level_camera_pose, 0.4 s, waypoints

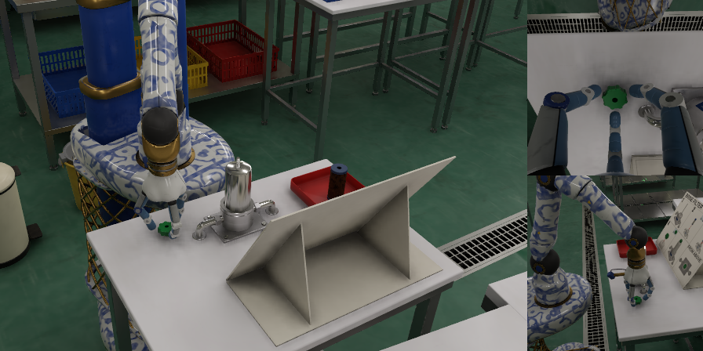R -177 861 1056, 0 100 1, 100 0 0, 47, tips 0 -31 146, 28 16 146, -27 16 146. Camera 887, 2 56 83, 100 -4 0
R456715514500600501600500500047t500500500i500500500m500500500

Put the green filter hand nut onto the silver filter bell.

R456717514500600501600500500023t500514496i483490494m516491494
